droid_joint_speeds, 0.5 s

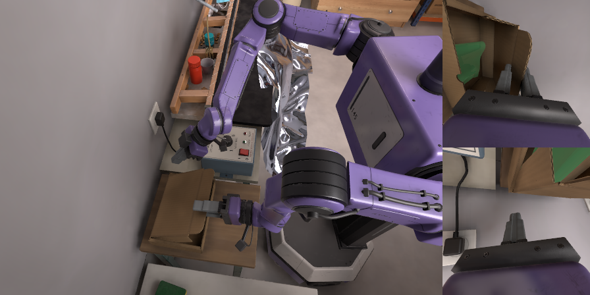R joints 98 24 61 93 -117 -55 94, 632 -47 154, 66 15 -74, -24 97 -2, 0. L joints 114 -4 13 116 -31 102 -132, 554 120 158, 98 -17 -14, 13 -2 99, 24. Torso joints 667. Camera 483 394 882, 0 -55 -83, -100 2 -2

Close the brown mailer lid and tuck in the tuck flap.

[-0.40, -0.41, 0.02, -0.92, 0.42, 0.33, -0.82, 0.97, 0.00, 0.00, 0.00, 0.00, 0.00, 0.00, 0.00, 0.75, 0.000]
